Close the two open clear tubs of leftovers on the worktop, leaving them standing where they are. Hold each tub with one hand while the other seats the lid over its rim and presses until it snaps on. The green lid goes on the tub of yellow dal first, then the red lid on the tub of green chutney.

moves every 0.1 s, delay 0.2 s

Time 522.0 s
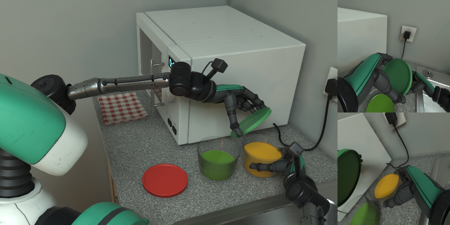C531 R569640421450542575583500556091t515495624i522603625m504600625r488594622l472596607e541619292 L556610428562570466443511418096t515522617i521391622m504389623r488393621l472397603e428599429

hold
L500500500500499499500
hold
hold
L499505503
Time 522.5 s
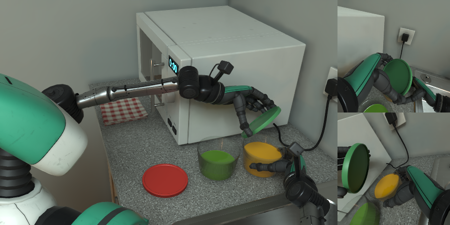C531 R569640421450542575583500556091t515495624i522602625m504600625r488594622l472596607e541619292 L561611430565566463442513420096t515522617i521391622m504389623r488393621l472397603e432603426

L498511505
L498513504
L499512502
L500509500
L500507499
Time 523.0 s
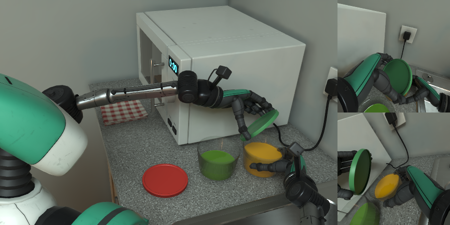C531 R569640421450542575583500556090t515495624i521602625m504600625r488594622l472596607e541619292 L561615431566566464442513420096t515522617i521391622m504389623r488393621l472397603e431605428

L503507497
L506508495
L506508494
L505509495
L505510495e503502496
